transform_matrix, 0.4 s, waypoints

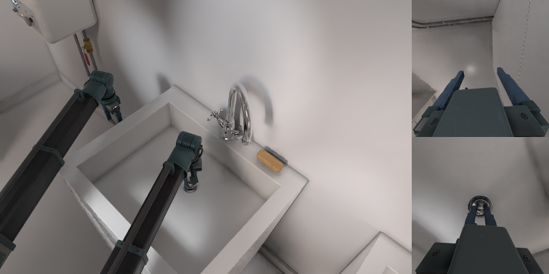R 816 150 25, 0 1 -100, 77 -64 0, 19. L 795 570 24, 0 0 -100, 0 -100 0, 80. Camera 422 -273 1048, 45 41 -79, 69 -73 2
right matrix: 0.640 0.769 0.001 0.816 0.769 -0.640 0.006 0.150 0.005 -0.003 -1.000 0.025; gripper: 0.019
left matrix: 1.000 0.000 0.001 0.795 0.000 -1.000 0.000 0.570 0.001 0.000 -1.000 0.024; gripper: 0.080

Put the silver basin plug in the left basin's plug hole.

right matrix: 0.639 0.769 -0.003 0.819 0.769 -0.639 0.003 0.152 0.001 -0.004 -1.000 0.021; gripper: 0.044
left matrix: 1.000 0.000 -0.002 0.797 0.000 -1.000 -0.001 0.571 -0.002 0.001 -1.000 0.022
